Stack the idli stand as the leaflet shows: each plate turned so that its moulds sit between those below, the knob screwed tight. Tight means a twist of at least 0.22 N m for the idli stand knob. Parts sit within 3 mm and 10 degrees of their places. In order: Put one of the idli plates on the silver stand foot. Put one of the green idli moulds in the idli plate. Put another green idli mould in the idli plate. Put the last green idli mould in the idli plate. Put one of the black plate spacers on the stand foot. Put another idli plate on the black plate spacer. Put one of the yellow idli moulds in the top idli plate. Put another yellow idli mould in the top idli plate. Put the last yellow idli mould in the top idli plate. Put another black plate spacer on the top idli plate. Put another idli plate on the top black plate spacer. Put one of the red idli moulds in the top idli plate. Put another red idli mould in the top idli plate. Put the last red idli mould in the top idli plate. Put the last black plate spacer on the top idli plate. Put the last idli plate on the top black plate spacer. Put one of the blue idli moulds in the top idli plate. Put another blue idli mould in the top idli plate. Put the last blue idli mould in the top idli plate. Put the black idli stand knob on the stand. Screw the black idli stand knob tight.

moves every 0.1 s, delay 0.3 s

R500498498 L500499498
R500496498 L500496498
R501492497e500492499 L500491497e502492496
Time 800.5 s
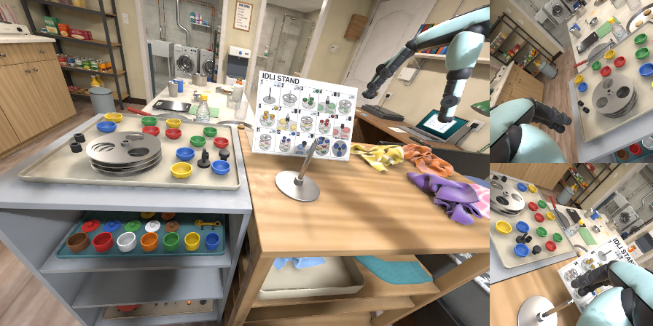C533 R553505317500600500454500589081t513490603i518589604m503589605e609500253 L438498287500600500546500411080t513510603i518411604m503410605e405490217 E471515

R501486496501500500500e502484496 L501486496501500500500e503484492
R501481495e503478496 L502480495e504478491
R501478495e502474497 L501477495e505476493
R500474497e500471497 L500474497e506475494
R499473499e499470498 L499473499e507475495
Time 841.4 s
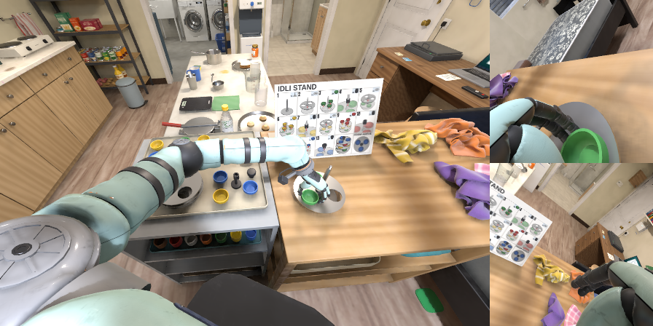C548 R616509285500600500537500593081t513490603i518589604m503589605e598492195 L548630333500600500407499536050t513493604i521430605m505430605e457576328 E522545

Lt500505500i500494500m500494500
Lt500504500
Lt500502500i499496500
L497493501
L495482502
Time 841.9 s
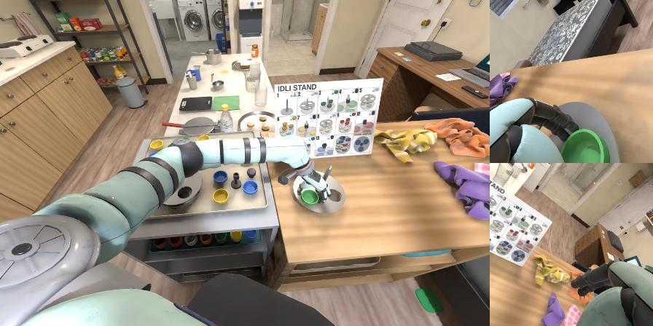C548 R616509285500600500537500593081t513490603i518589604m503589605e598492195 L548630333500600500407499536058t512497604i521426606m505426605e457576328 E522545

L490478505500498500500
L483484509500494500500
L475490514501490499500t500504500i500496500m500496500e473490506
L468492518501486499500
L464494520501483500500
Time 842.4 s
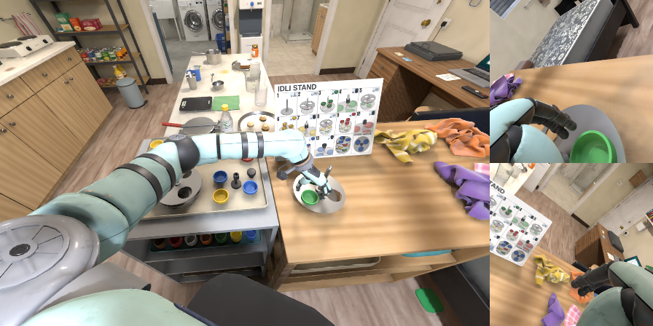C548 R616509285500600500537500593081t513490603i518589604m503589605e598492195 L546624335500600501406499535064t512499604i520422606m505423605e454573330 E522545

L463496521502482500500
L463497522502482500500
L463498522502482500500
L463498522502482500500
L463499522502482501500
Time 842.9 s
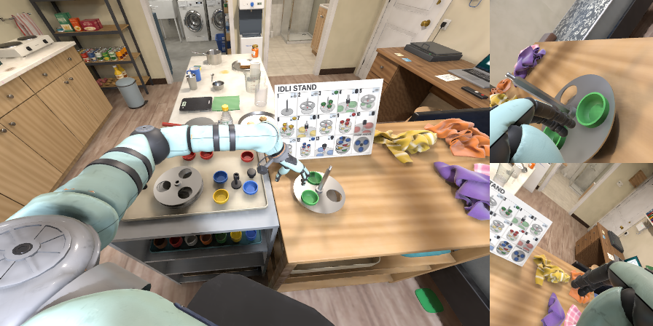C548 R616509285500600500537500593081t513490603i518589604m503589605e599492195 L529621345500600504400500508072t512503604i520418606m505419605e436569332 E522545

L464499522502482501500
L464499522502483501500
L464499522502482501500
L463500522502482501500
L463500522502482501500
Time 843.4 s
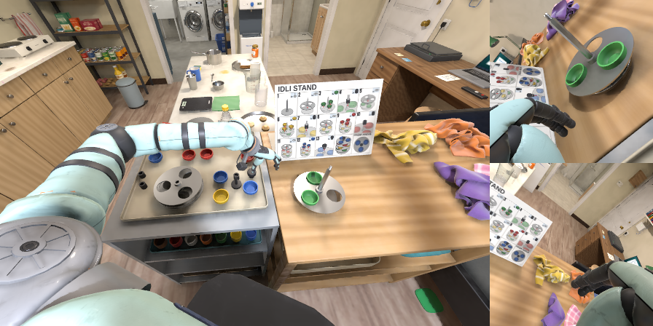C548 R616509285500600500537500593081t513490603i518589604m503589605e599492195 L509620358498600507404500473072t512503604i520418606m505419605e418565329 E522545

L464500522502482502500
L464500522502482502500
L464500521502482502500
L464500522502482502500
L464500522502482502500
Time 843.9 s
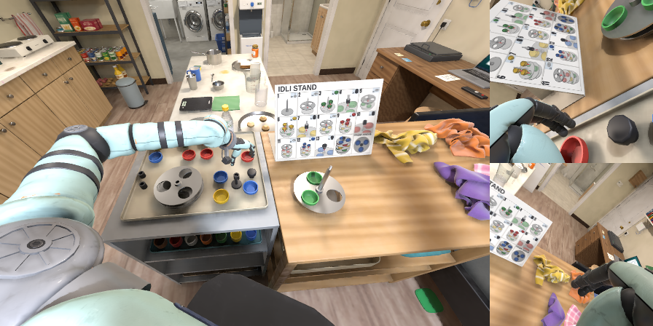C548 R616509285500600500537500593081t513490603i518589604m503589605e599492195 L489621371493599509419500442072t512503604i520418606m505419605e407562324 E522545

L464500522502482502500
L464500522501482502500
L464500522501482502500
L464501522502482502500
L465501522501482503500
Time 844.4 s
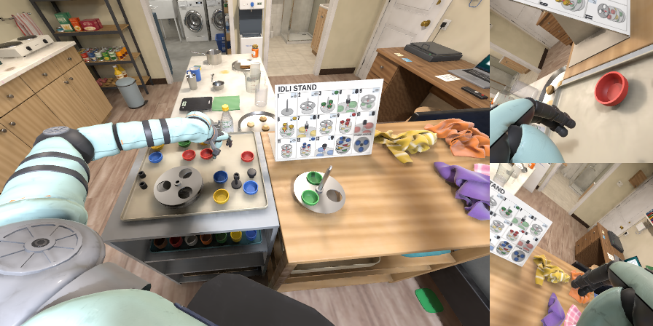C548 R616509285500600500537500593081t513490603i518589604m503589605e599492195 L469622383487599508444500417072t512503604i520418606m505419605e401561320 E522545

L465500522501482503500
L464500522501482503500
L464501522501482502500
L465501522501482502500
L465501522501482503500
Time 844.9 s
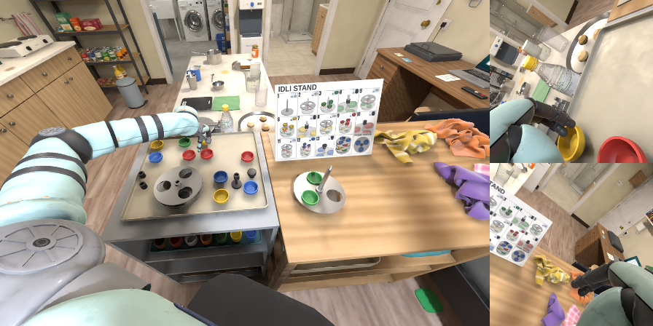C548 R616509285500600500537500593081t513490603i518589604m503589605e599492195 L448623396481598504476499403072t512503604i520418606m505419605e400561320 E522545

L470501520500484503500
L476500515500488502500
L485499509501492502500
hold
hold
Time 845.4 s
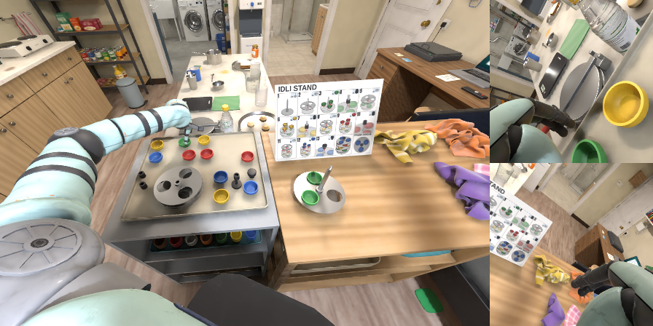C548 R616509285500600500537500593081t513490603i518589604m503589605e599492195 L429624408477597497509499400072t512503604i520418606m505419605e406563323 E522545

L500498499
L500498499
hold
hold
L501498500
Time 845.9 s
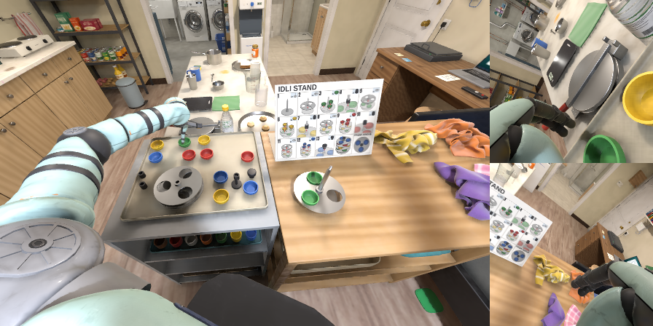C548 R616509285500600500537500593081t513490603i518589604m503589605e599492195 L425625411476597496516500401072t512503604i520418606m505419605e408564324 E522545

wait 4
Lt500502500i498498500m499512498
Lt500505499i495495499m499533485
Lt500507499i494494498m499540470
Li495495498m501532460
Li497497499
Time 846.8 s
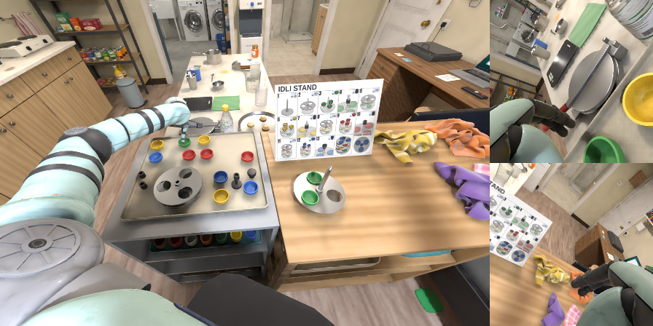C548 R616509285500600500537500593081t513490603i518589604m503589605e599492195 L425624411476597496516500401071t512503604i520418606m505421605e408564324 E522545

Lm501505485
Lm500501495
hold
hold
L498508499t501496501i500505501
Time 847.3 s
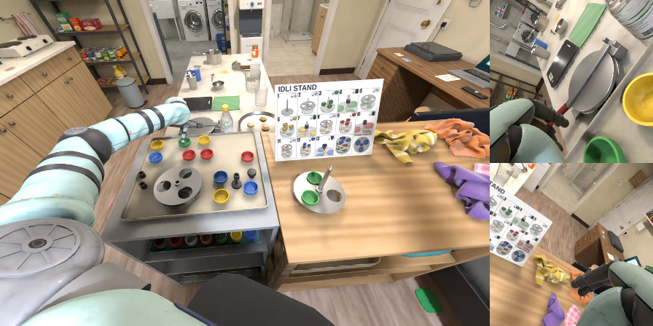C548 R616509285500600500537500593081t513490603i518589604m503589605e599492195 L425624411476597496516500401061t512510603i513411604m505463564e408564324 E522545

L495518500t501493501i500507501e505506500
L495519500t500492501i500509501
L497514499t500494500i500507500
L498508499t500495500i500507500
L500503499t500495500i500506500
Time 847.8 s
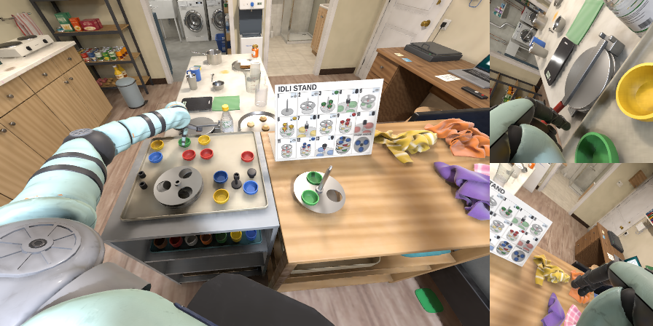C548 R616509285500600500537500593081t513490603i518589604m503589605e599492195 L424630411476597496516500401053t513505604i513417605m505463562e409565324 E522545

Lt500494500i500507500
L500498498t500494500i500507500
Lt500495500i500506500
Lt500496500i500506500
Lt500499500i500503500
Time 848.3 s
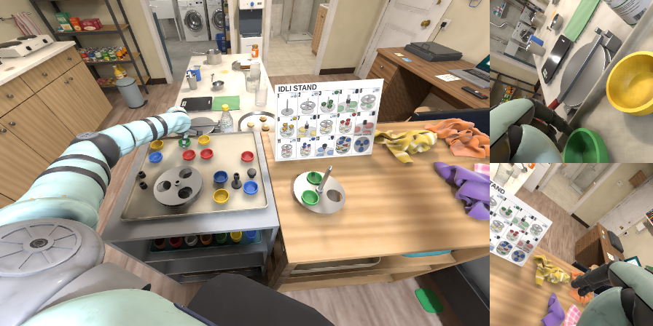C548 R616509285500600500537500593081t513490603i518589604m503589605e599492195 L423634411476597496516500401039t513497604i513427605m505463562e410567324 E522545

Lt500494500i500507500m500500499
Lt500490500i500510499m500500497
Lt501489500i501511499
L500496499t500487500i501512499m500500497
L501485497m500500497
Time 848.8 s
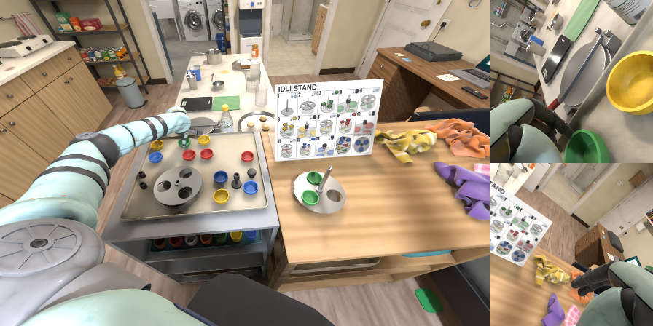C548 R616509285500600500537500593081t513490603i518589604m503589605e599492195 L423633411476597496516500401035t513495604i513431605m505463562e410567324 E522545

L505473493500501499500
L516469482500503499500m500500497
L527471471500505500500
L533476465500506500500
L536480463499506500500m501500498
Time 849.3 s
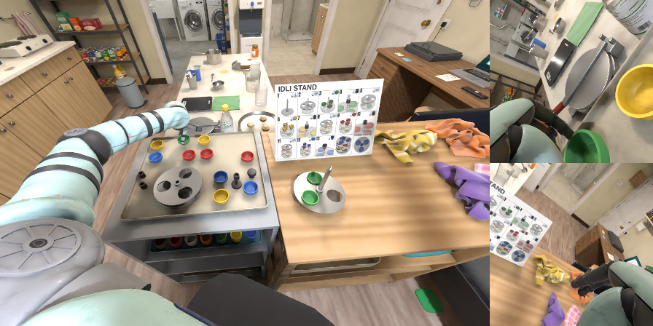C548 R616509285500600500537500593081t513490603i518589604m503589605e599492194 L425626409477597496515500401034t513494605i513431605m505463557e407564323 E522545

L538484462499506500500
L539487462499506500500e498491500
L539488462499507500500m500499498
L539489463499507500500
L540490463499506500500
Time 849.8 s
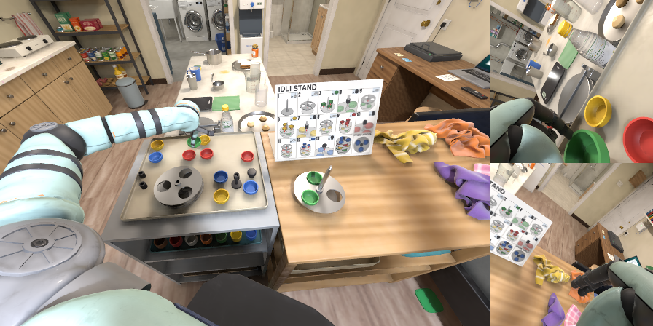C548 R616509285500600500537500593081t513490603i518589604m503589605e599492195 L445615390476597500503501400034t513494605i513432605m506463554e399557320 E522545

L541490462499506500500
L542491463499507500500
L542492464499507500500
L542492464500507500500
L542493464500507500500
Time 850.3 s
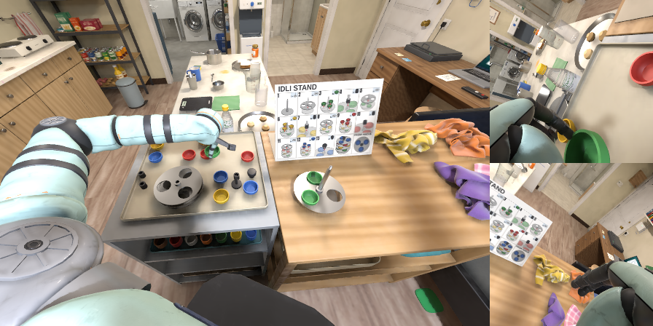C548 R616509285500600500537500593081t513490603i518589604m503589605e599492195 L467610370476597503491501400034t513494605i513432605m506462553e403556323 E522545

L542494465499506500500
L543495466499506500500
L544495467500507500500
L544495468500507500500
L544496469499507500500
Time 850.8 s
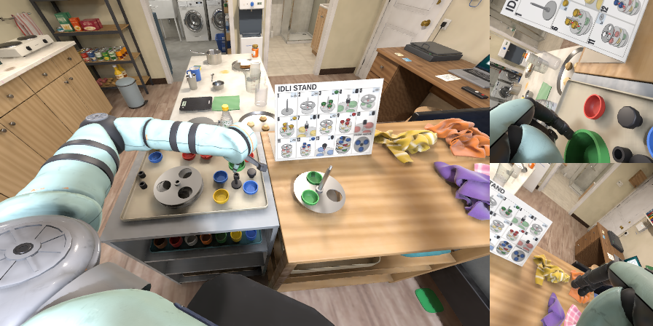C548 R616509285500600500537500593081t513490603i518589604m503589605e599492195 L490607351476597506478500402034t513494605i513432605m506462553e418559330 E522545

L544497470499507499500
L545498471500507499500
L546499473500506500500
L547501475500506500500e548507491
L549502478500507499500
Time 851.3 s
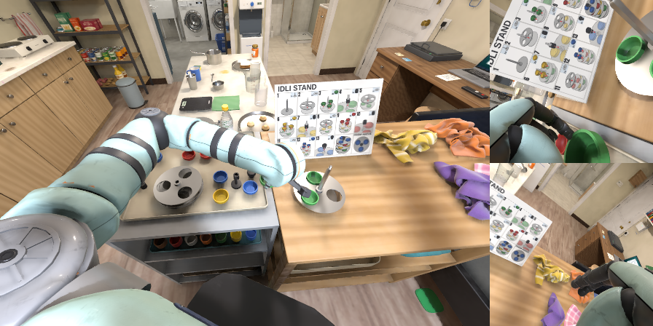C548 R616509285500600500537500593081t513490603i518589604m503589605e599492195 L515606335477597509465500406034t513494605i513432605m506462553e444559334 E522545

L550505483500507499500
L549508488500507499500
L549511496500507498500
L548514505500507498500
L542519517500507498500
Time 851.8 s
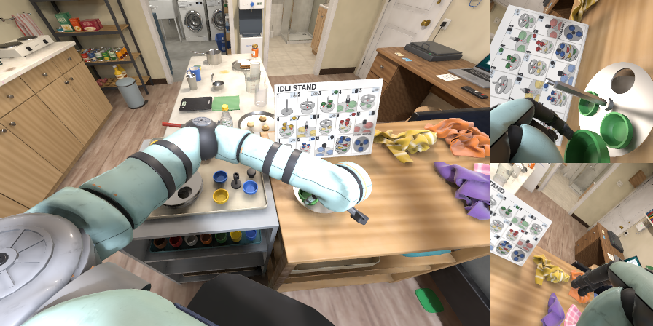C548 R616509285500600500537500593081t513490603i518589604m503589605e598492195 L543608323477597511454500411034t513494605i513432605m506462553e471562329 E522545

L535521526501507498500
L524518527501506498500
L513513524501505498500
L504506515
hold
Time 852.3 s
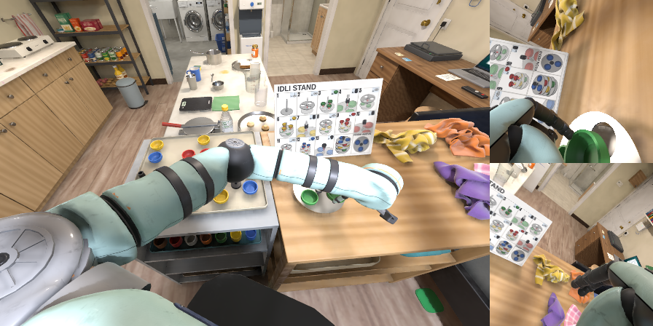C548 R615509285500600500537500593081t513490603i518589604m503589605e598492195 L567618330479597513444499417034t513494605i513432605m506462553e488568317 E522545

L498499501
hold
L499500501
L500508503
L501516505
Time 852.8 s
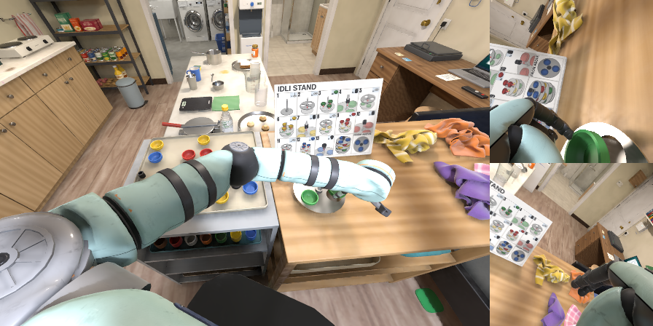C548 R615509285500600500537500593081t513490603i518589604m503589605e598492195 L570621335480597515441500419034t513494605i513432605m506462553e490568316 E522545

L501516503
L500512500t501491499i501509499
L498506499t500497500i500503500
L498502500t500501500i500499500
Lt500501500i500499500
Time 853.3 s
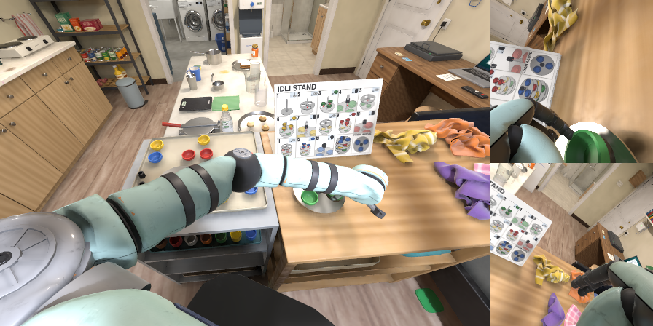C548 R615509285500600500537500593081t513490603i518589604m503589605e598492195 L571628337480597515441500419034t513494605i513432605m506462553e491571313 E522545

Lt500502500i500498500
Lt500502500i500498500
Lt500505500i500493500m500500501
Li500493500m500501505
Lt500502500m500502506
Lt500499500m500501506
Lm500500505
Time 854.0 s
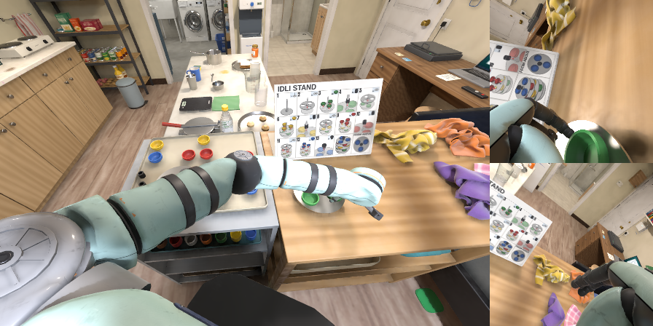C548 R615509285500600500537500593081t513490603i518589604m503589605e598492195 L570629337481597515441501419040t512498605i513428605m506462553e491572313 E522545

L498498499
L497498499m500500503
L497499499
hold
hold
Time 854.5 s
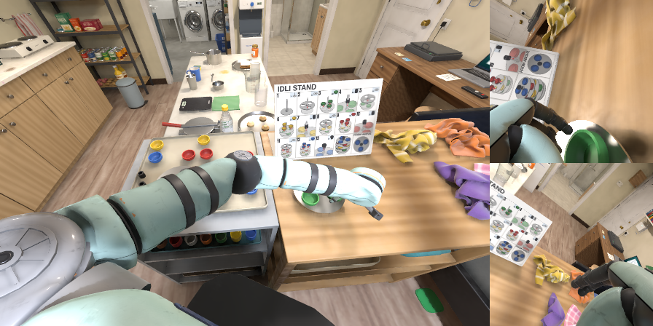C548 R615509285500600500537500593081t513490603i518589604m503589605e598492195 L570629337481597515441501419043t512499605i513422605m506464561e491572313 E522545

hold
L499485501
L499471504499500499500t500498500i500503500e499485508
L500464514498502497500t500492500i500509500e496480512
L500462527497503496500t500489500i500512500
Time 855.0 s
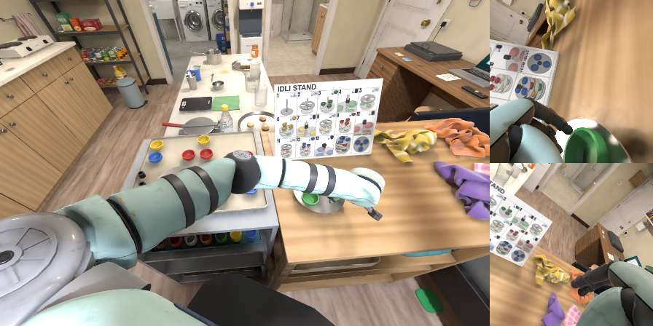C548 R615509285500600500537500593081t513490603i518589604m503589605e598492195 L570629337480597515441501419043t512499605i513422605m506464562e491572313 E522545

L496465537496503495500t500490500i500505500
L489471542495503494500t500498500i500505500
L478477541495503494500t500499500
L467483538495503494500t500498500
L459490532495503494500i500504500m500500499
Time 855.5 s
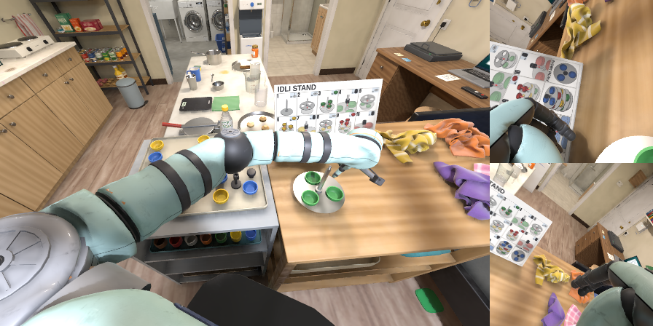C548 R615509285500600500537500593081t513490603i518589604m503589605e598492195 L570611351487599510438500421028t513489605i513432605m506464562e487563320 E522545

L453495525495503494500t500499500i500501500m500499500e449503519
L449498518495503494500t500498500i500503500
L447501513495503494500t500499500i500499500
L447504508495503495500
L446507504494504495500
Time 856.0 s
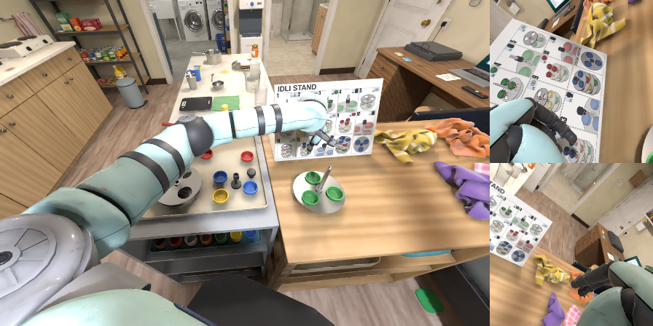C548 R615509285500600500537500593081t513490603i518589604m503589605e598492194 L550605368499600501434500425025t513487605i513436605m506464562e465561331 E522545

L446509502494504495500
L447510500494503495500
L447512497493503495500
L447513495493503495500
L449515494494503495500
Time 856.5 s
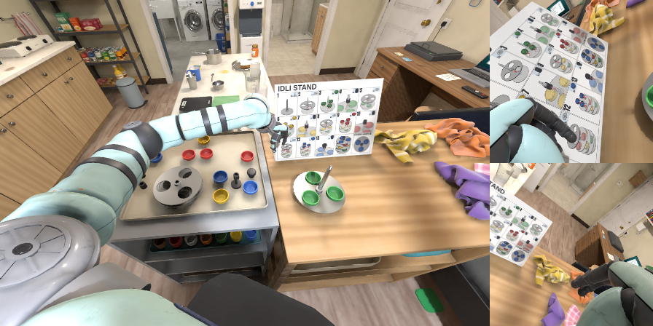C548 R616509285500600500537500593081t513490603i518589604m503589605e599492194 L521608371509599492429501430025t513487605i513435605m506463562e434566332 E522545

L450517493494503496500
L451520491493504496500
L454521491494504496500
L464518493495502496500
L475515494496501497500
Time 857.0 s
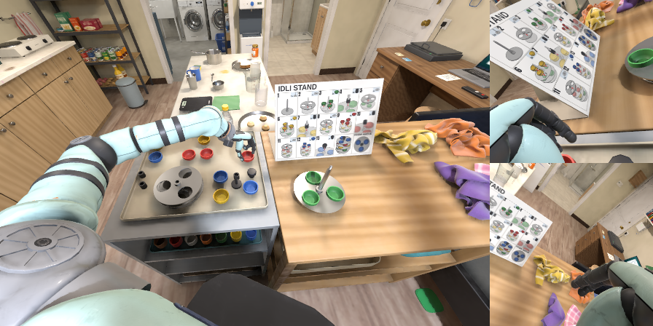C548 R616509285500600500537500593081t513490603i518589604m503589605e599492195 L493617368518596480425500434025t513487605i513435605m506463562e409569323 E522545

L487508496
L496502498499501500500
hold
hold
hold
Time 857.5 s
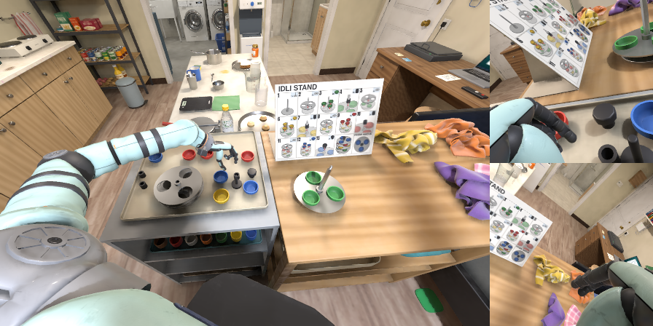C548 R616509285500600500537500593081t513490603i518589604m503589605e599492195 L479625365522594474423501437025t513487605i513435605m506463562e398572315 E522545

hold
L500499499
L501499499
hold
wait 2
L506508494
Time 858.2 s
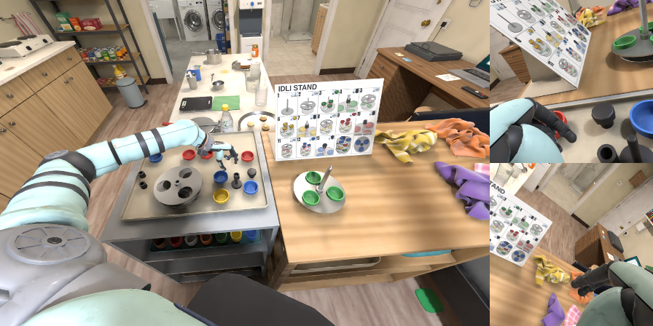C548 R616509285500600500537500593081t513490603i518589604m503589605e599492195 L479625365522594473422500437025t513487605i513435605m506463562e398572315 E522545

L512517489t500497500i500503500
L512518489501500501500
L508514492t501493499i501507499m500500498
L504508495t500496500i500504500m500501500
L501502498t500496500i500505500
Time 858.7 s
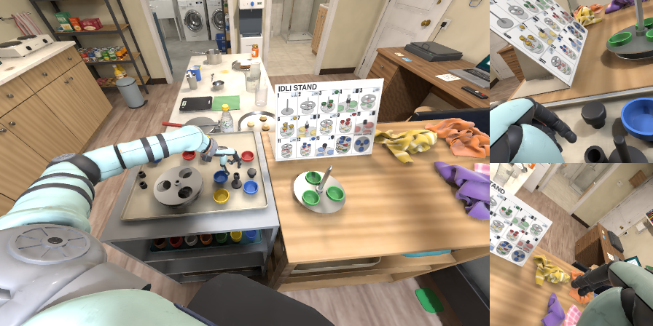C548 R616509285500600500537500593081t513490603i518589604m503589605e599492195 L483630363522594473422500437023t513486605i513436605m506463562e399574315 E522545

Lt500497500m500500501
L500499499t500496500i500504500
Lt500496500i500505500
Lt500496500
Lt499496500i500505500
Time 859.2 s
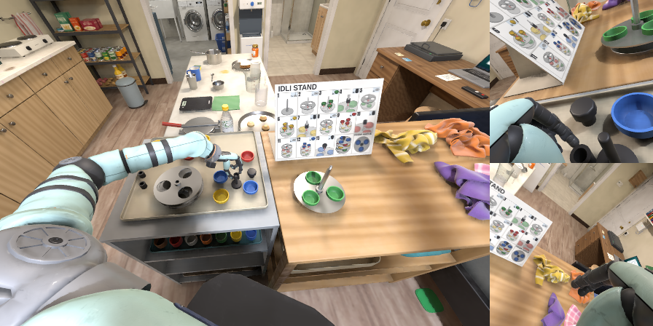C548 R616509285500600500537500593081t513490603i518589604m503589605e599492195 L484633361521594474422500437014t513480604i513443605m506464562e401577315 E522545

Lt500497499i501503499
Lt500493498i501507498m500500498
Lt501490497i502510497m500500497
L500496499
L501485501t501489497i501511497m500500497
L505474505m500500497
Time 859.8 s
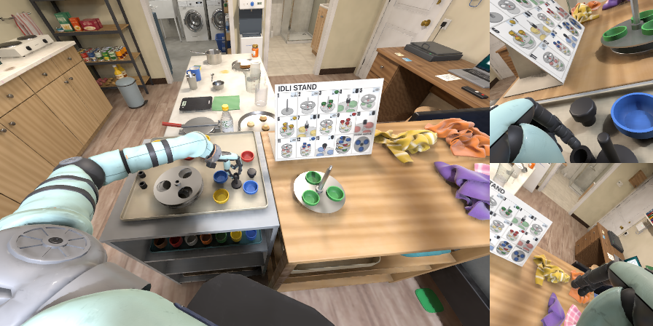C548 R616509285500600500537500593081t513490603i518589604m503589605e599492195 L485634361521594474422500437010t513477604i513446605m506463562e401577315 E522545

L517469512
L530468519m500500497
L538470521
L541471519
L543472514m500500498
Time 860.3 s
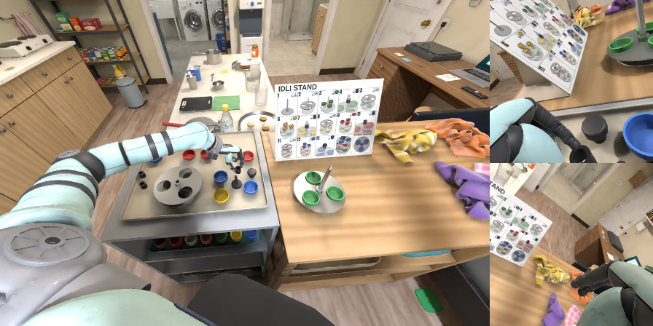C548 R616509285500600500537500593081t513490603i518589604m503589605e599492195 L488624364521594474422500437009t513476604i513447605m506463558e403573318 E522545

L544472509
L545472504
L545472499m500499498
L545472493
L545474488
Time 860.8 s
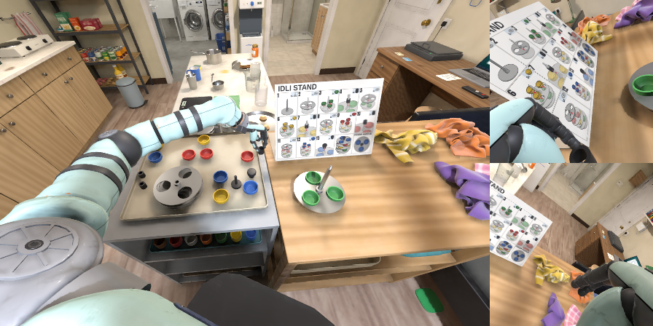C548 R616509285500600500537500593081t513490603i518589604m503589605e599492194 L511609374521594473422499437009t513476604i513447605m506463555e423568329 E522545

L543476482
L541478475
L538482468
L535486463
L529491459
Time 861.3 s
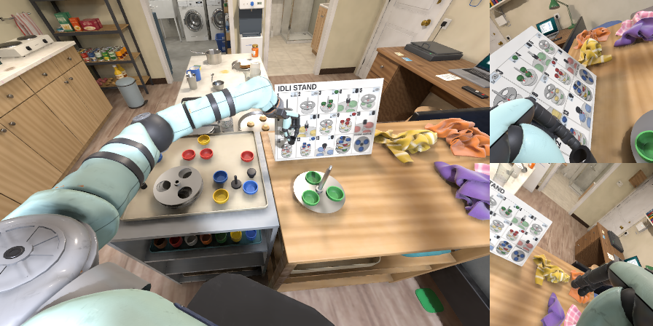C548 R616509285500600500537500593081t513490603i518589604m503589605e598492194 L536595370521594473422499437009t513476604i513447605m506462553e443561334 E522545

L524497457e515493499
L516501462e511497499
L509503472
L503502485
hold
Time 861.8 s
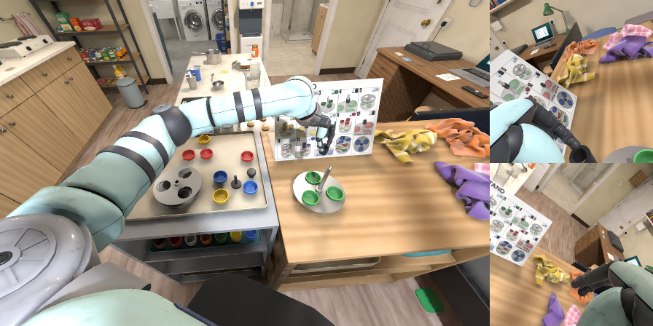C548 R616509285500600500537500593081t513490603i518589604m503589605e598492195 L555590349521594474422500437009t513476604i513447605m506462553e454557334 E522545

L498499499
hold
hold
L499500499
L499503499
